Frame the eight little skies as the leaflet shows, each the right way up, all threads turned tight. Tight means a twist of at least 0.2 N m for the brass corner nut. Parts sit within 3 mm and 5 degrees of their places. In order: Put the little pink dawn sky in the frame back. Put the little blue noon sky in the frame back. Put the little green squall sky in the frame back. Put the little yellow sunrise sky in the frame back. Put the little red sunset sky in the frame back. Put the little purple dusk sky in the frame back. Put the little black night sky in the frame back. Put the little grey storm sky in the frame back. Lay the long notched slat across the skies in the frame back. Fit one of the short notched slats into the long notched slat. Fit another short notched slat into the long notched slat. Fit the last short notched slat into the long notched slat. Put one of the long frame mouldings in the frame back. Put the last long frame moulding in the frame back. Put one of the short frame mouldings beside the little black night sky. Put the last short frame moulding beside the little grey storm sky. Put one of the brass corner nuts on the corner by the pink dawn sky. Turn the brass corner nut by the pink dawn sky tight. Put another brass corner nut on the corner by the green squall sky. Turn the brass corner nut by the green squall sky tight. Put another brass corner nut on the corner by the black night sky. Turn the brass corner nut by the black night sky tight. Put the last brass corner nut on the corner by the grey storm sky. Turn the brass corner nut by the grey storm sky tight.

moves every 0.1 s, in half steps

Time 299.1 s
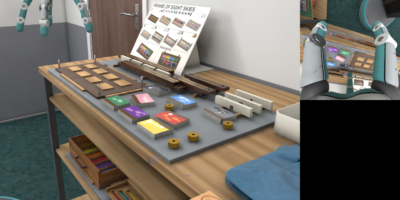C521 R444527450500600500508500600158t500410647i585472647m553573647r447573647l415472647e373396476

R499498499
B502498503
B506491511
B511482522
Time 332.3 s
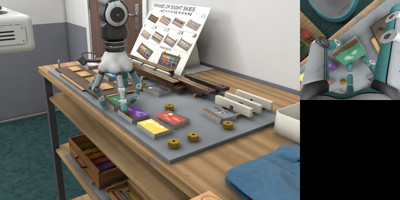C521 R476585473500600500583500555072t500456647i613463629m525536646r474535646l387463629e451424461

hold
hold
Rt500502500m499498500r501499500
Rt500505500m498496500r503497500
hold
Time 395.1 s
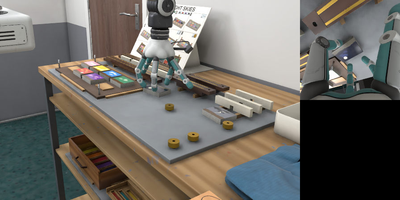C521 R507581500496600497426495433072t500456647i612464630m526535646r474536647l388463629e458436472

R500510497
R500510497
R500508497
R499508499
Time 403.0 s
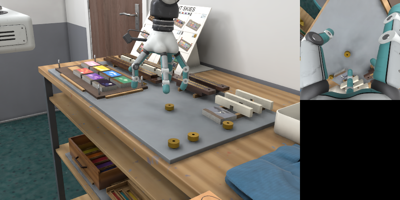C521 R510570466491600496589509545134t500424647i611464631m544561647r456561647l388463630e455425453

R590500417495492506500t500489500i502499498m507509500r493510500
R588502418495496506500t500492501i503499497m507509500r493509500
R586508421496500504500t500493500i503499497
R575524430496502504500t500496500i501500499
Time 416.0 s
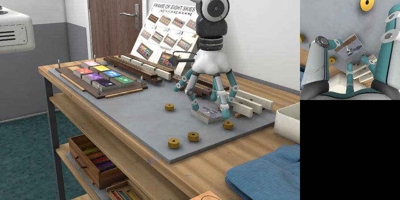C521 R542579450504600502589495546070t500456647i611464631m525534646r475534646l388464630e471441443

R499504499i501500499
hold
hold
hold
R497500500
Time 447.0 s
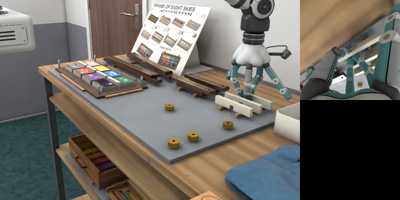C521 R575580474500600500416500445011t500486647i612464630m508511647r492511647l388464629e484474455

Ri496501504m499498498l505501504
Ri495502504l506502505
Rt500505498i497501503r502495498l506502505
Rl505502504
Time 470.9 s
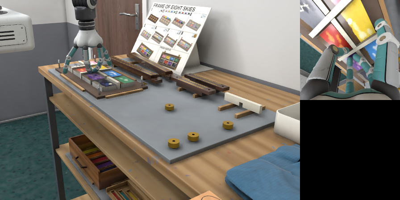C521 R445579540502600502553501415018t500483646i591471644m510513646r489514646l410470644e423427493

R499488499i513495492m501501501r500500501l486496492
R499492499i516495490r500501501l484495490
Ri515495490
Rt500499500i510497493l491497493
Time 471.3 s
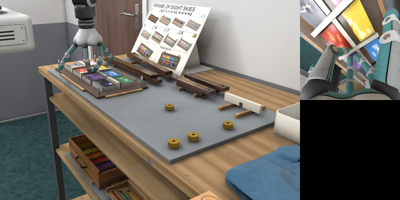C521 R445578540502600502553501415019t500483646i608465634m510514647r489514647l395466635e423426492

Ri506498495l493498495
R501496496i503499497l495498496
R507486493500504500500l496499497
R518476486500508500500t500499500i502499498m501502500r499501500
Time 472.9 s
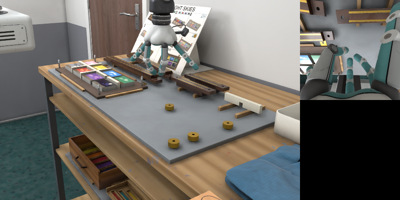C521 R512570499497600502459501409022t500481646i613463629m511515647r489515647l387463629e453429468

R613498430500548503500
R613498430501546501500
R613498430501540501500
R612498431501536501500
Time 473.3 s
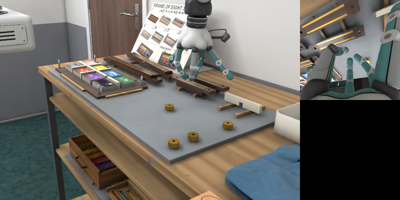C521 R537570484495600505431500427022t500481646i613463629m511515647r489515647l387463629e465438460

R612500431501532501500
R610500433501528501500
R599508439501522499500
R583516448501516499500
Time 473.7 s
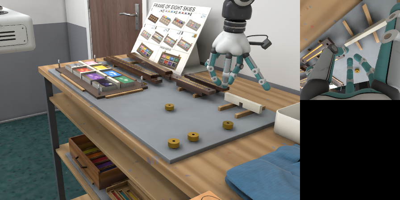C521 R560571471495600507419500442022t500481646i613463629m511515647r489515647l387463629e477452452

R554520465501510499500
R526518483501506499500
R507510495
R500502500499500499500
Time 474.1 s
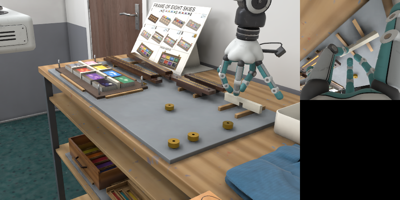C521 R565575467495600508416500445022t500481646i613463629m511515647r489515647l387463629e481461449

hold
hold
hold
hold
R496496502
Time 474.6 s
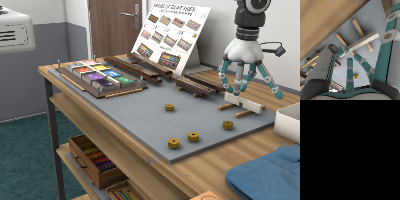C521 R565574467495600507416500445022t500481646i613463629m511515647r489515647l387463629e481461450

hold
hold
hold
R497502500
R497506500
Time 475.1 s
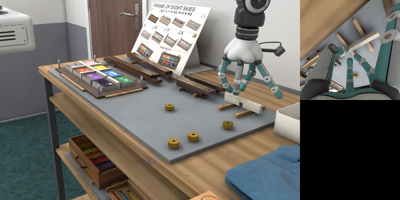C521 R565575467495600507416500445022t500481646i613463629m511515647r489515647l387463629e481460450

R497508500
R497508500
R497508500
R497510500
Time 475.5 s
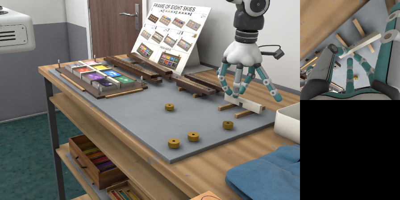C521 R565577468495600507416500445022t500481646i613463629m511515647r489515647l387463629e481462450

R499510499
R499510499
R499510499
R497508500
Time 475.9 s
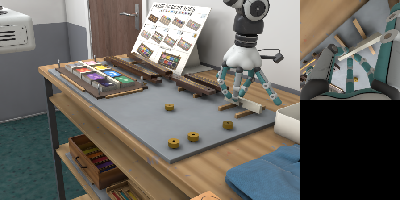C521 R565580468495600507416500445022t500481646i613463629m511515647r489515647l387463629e482463450

R497504500
hold
Rt500501500m499499500r501499500
Rt500504500m497496500r503496500
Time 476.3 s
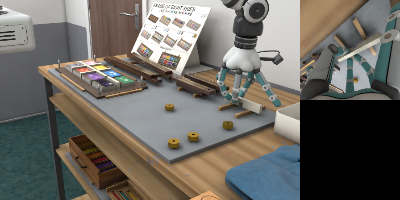C521 R565580468495600507416500445021t500481646i613463629m511515647r489515647l387463629e482464450

hold
Rt500504500m497496500r503496500
Rt500504500m497496500r503496500
Rt500504500m497496500r503496500
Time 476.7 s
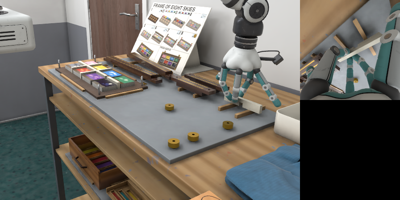C521 R565580468495600507416500445012t500486647i613463629m508511647r492511647l387463629e482464450

Rt500499500m496495499r503495499
Rt500502498i499501501m498498498r502497498l501501501
Rt500505497i496501503m498497497r502497497l503501503
R500498500i494502505l505502505
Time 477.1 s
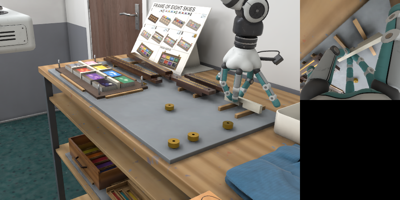C521 R565580468495600507416500445009t500486646i611464631m507510647r493510647l389464630e482464450

Rt500506497i494502505m498497498l506502505
Rt500505498i494502505r502497498l505502505
Ri494502505m498496498r502496498l504501503
Rt500506498i494502505m497495498r503495498l504501503
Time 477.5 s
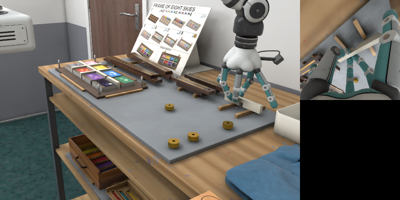C521 R565580468495600507416500445009t500486646i604466637m507510647r493510647l395466636e482464450

R492490500t500510495i494502504m495492496r505492496l504501503
R483480506500498500500t500513492i495502503m494490493r507490493l506502504
R461458519500492500500t500513492i496501503m494489493l506502504
R433442531500486500500t500513492i494502503m493489493r507490493l506502504
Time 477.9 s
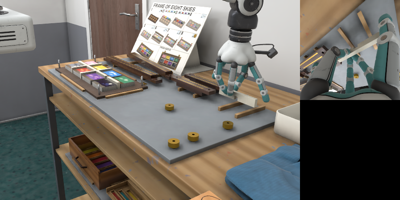C521 R559574470495600507419500442008t500487646i599468640m507509647r494509646l401468640e480458451

R409438544500478500500r506490494l506502504
R393452551500472500500i497501501l505502503
R386472553500466500500i496501502
R386488553500460503500i496501502m494489493l502501501
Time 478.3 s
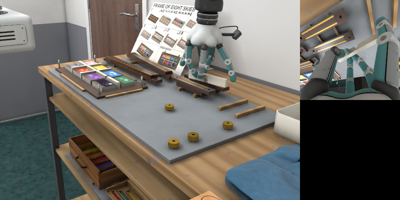C521 R537566482495600506434501425008t500487646i593470643m507509647r493509647l406470643e467439456

R386498553500454503500l502501501
R388500555499450501500
R386498553500446500500
R386498553501444501500l502501501
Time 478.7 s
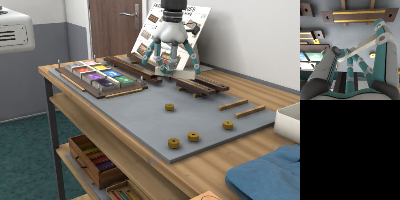C521 R512566494493600502467500406008t500487646i590470645m507509647r493509647l408470644e456429463

R386498553500442503500
R386498553499440501500
R389498553500442500500
R388498552501444501500r505489493l502500500
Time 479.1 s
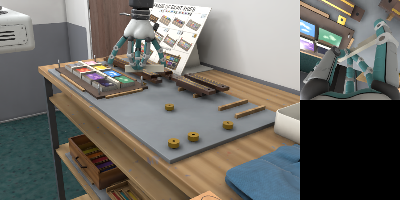C521 R488566506493600498511499401008t500487646i590470645m507509647r493509647l409471645e444423469

R388498552501446501500
R388498552501450501500
R397504547501456501500
R410512542500464503500
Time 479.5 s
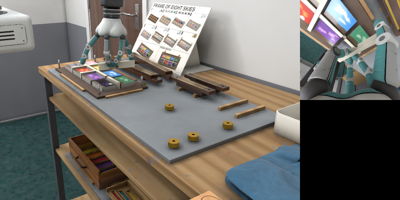C521 R465567517493600496545499411007t500487646i590470645m507509647r493509647l411471645e433420476

R438526530500476503500
R462538514501486501500
R485534505501494501500
R494520500
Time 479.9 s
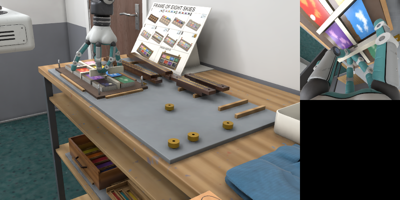C521 R458574521493600495554499416007t500487646i590470645m507509647r493509647l411471645e432423482

R500508497
hold
R500498497
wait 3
Rm495488493r505490494
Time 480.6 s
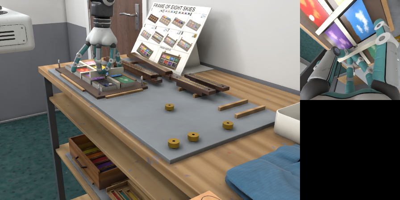C521 R458575521493600495554500416007t500487646i590470645m507509647r493509647l411471645e432424483

R501500496
hold
hold
hold
R498498496501500499500
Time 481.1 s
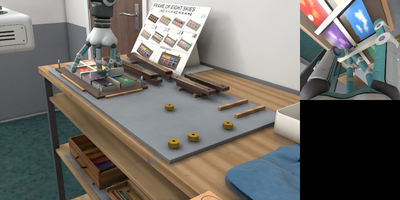C521 R458575521493600495554500416007t500487646i590470645m507509647r493509647l411471645e433424483

R498498493503498497500
R498500493503498494500
R500506497
R499508499
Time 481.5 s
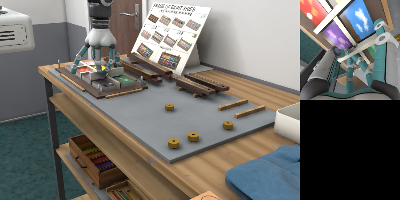C521 R458576520496600496554499416007t500487646i590470645m507509647r493509647l411471645e432423483

R500510497
R500508497
hold
R499502499
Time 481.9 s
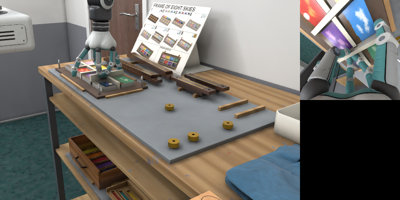C521 R458578520496600496554499416007t500487646i590470645m507509647r493509647l411471645e433425484

R500504497
R500508497
R500508497
R500506497
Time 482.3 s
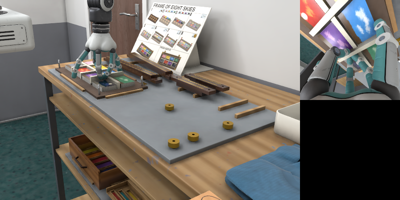C521 R458579520496600496554499416007t500487646i590470645m507509647r493509647l411471645e433426485

hold
hold
R499500499
R501500499t500510495m497491495r503492496
R501500499t500503498m499497498r501497498
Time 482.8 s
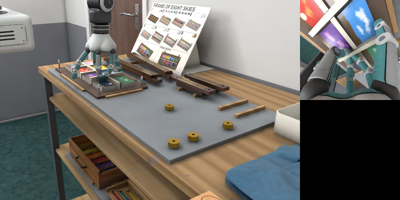C521 R458580520496600497554499416008t500487646i590470645m507509647r493509647l411471645e434426485

Rt500499500m500501500r500501500
Rm501501500r500501500
Rm501501500r499501500
Rt500499500m501501500r499501500
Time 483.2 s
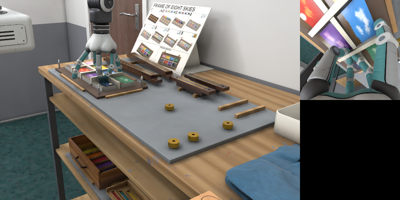C521 R458580520496600497554499416011t500485647i590470645m507510647r493510647l411471645e434426485

Rt500497499i502499499m502503500r498503499l498500499
Rt500495499m504504500r497504499
Rm504505501
Rt500499501m504505501r499502501
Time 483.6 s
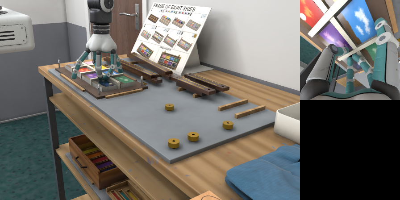C521 R458580520496600496554499416018t500481646i591470644m509512646r490513646l409471644e434426485

Rt500502501
hold
R500498497t500502500
R500494497
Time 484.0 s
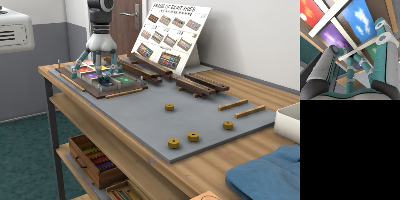C521 R458580520496600496554499416020t500483647i592470644m511515646r490514647l409471644e434426485

R500490497m501501501
R500488497i502499499m500500501r499500500l497499499
R500488497t500499500i512497493m499499500l488496493
Ri515496491l485495491
